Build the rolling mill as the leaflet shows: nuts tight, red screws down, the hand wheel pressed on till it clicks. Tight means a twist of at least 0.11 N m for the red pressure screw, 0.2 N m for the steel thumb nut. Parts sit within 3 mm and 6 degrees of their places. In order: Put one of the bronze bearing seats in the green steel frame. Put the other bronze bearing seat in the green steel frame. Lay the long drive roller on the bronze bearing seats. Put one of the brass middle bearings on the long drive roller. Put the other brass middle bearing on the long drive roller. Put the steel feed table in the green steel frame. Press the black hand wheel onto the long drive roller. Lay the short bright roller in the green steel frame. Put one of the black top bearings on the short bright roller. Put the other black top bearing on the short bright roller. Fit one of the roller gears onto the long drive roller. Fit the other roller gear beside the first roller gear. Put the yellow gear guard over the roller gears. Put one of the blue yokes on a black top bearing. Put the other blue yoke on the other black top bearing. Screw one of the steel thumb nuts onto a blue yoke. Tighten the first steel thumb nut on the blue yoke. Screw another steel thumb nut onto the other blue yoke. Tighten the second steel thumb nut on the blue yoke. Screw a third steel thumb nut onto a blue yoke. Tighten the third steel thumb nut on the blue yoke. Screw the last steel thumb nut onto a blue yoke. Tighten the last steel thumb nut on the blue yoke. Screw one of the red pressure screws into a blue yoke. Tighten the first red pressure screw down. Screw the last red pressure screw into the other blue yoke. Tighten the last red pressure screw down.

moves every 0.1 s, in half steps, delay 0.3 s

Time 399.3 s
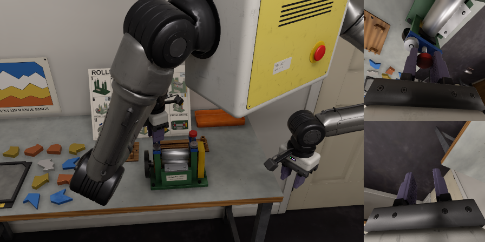C535 R578663408500600499437501578032e657598419 L479661455500600500548500412027e451632381

L499500502500602500500
L499500502500604500500e445462526
L500500500500604500500
L500500500500602500500
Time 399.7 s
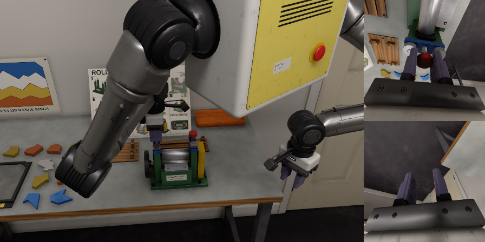C535 R578664408500600499437500578032e657598419 L478661455500600500498500400026e441627384

L500500500500602500500
L500500500499602502500e461464531
L500500500499602502500
L500500500500602500500
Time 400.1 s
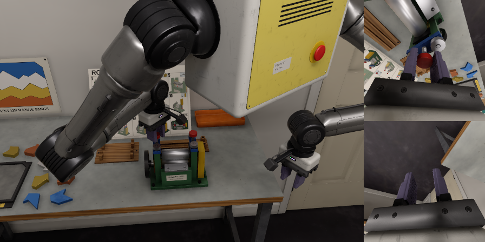C535 R578663408500600499437500578032e657598419 L478661455500600500428500431026e431620389

L498500499500602500500
L498500499499602502500
L498500499499604502500e474462533
L498500499500604500500
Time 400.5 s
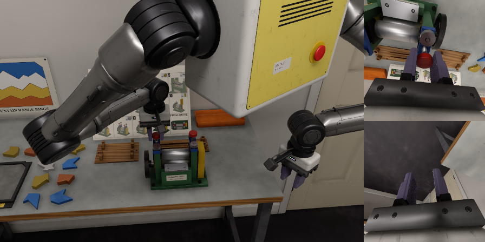C535 R578663408500600499437500578032e657598419 L479661455500600500400500492026e423612395

L497500501500602500500
L497500501499602502500
L497500501499602502500
L497500501500602500500
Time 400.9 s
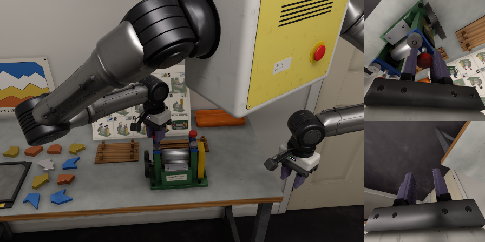C535 R578663408500600499437500578032e657598419 L479661455500600500424500565026e418604402

L497500501500602500500e486460536
L497500501501602503500
L497500501501602503500
L497500501500602500500
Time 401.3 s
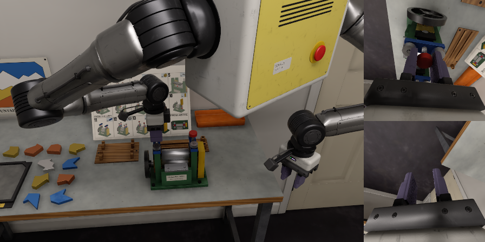C535 R578663408500600499437501578032e657598419 L479661455500600500502500600026e414597408

L499500502500604500500
L499500502500604500500
L499500502500602500500
L499500502502602501500
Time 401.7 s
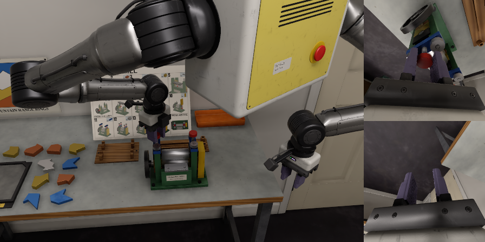C535 R578663408500600499437501578032e657598419 L479661455500600500572500570026e412588416

L499500502502602501500
L499500502500602500500
L499500502499602502500
L501500503500602500500
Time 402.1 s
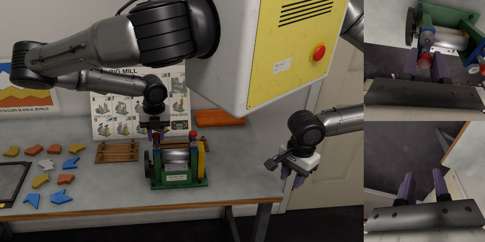C535 R578663408500600499437501578032e657598419 L479661455500600500600500498026e412579424

L501500503500596500500
L499500502502560501500
L499500502502520501500
hold
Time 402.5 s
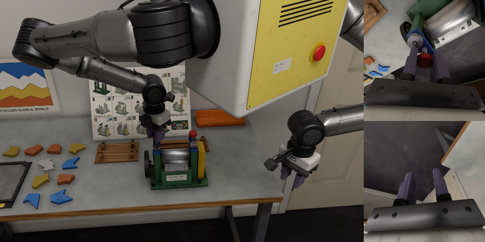C535 R578663408500600499437501578032e657598419 L478661455500600500570500428026e414569434

hold
L501500503500500500515
L501500503500500500509
hold
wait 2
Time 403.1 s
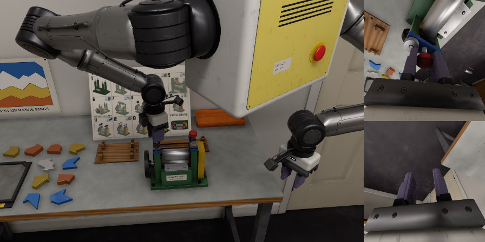C535 R578663408500600499437501578032e657598419 L478661455500600499548499412026e415566438

L501500498
hold
hold
L500500500500478500500
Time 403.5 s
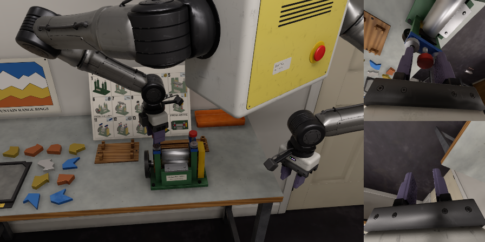C535 R578663408500600499437501578032e657598419 L478661455500600500548500412036e415566438

L500500500500438500500
L500500500500410500500
L500500500502402501500
L500500500502402501500
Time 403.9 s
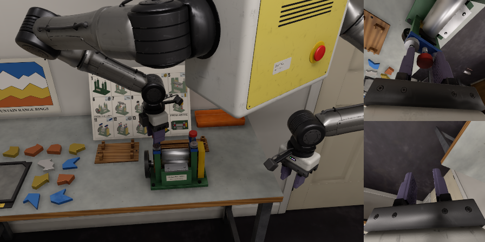C535 R578663408500600499437501578032e657598419 L478661455500600500550500413035e415567437

L500500500500402500500
L500500500500402500500
L500502500500402500500
L501502498500402500500
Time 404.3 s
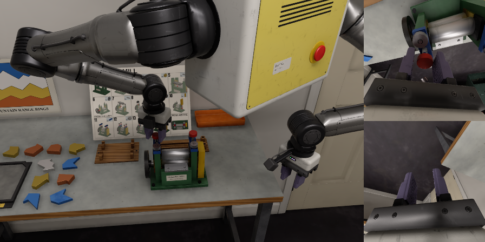C535 R578663408500600499437501578032e657598419 L478661455500600500596500472035e412576428

L500500500500402500500
L500500500502424501500
L500500500502464501500
L500500500500492500500
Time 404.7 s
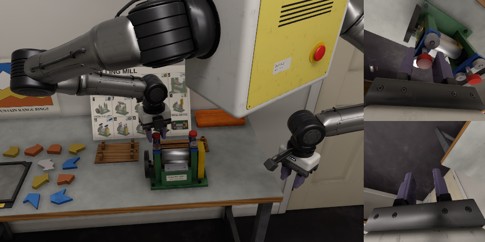C535 R578663408500600499437501578032e657598419 L478661455500600500589500545035e412585419

hold
hold
L502500501500500500465
hold
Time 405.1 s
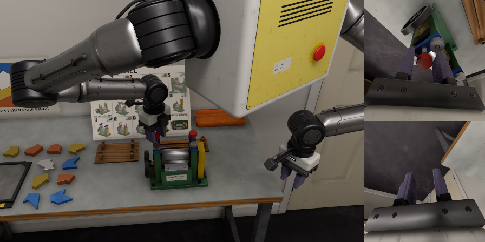C535 R578663408500600499437501578032e657598419 L478661455499600500568500573035e412589415

L500500500
hold
hold
hold
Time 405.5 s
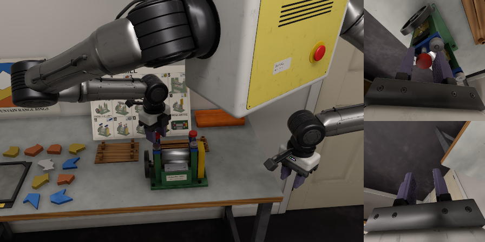C535 R578663408500600499437501578032e657598419 L478661455499600500568500573035e412589416

hold
hold
L500500500500520500500
L500500500500556500500
L500500500500580500500
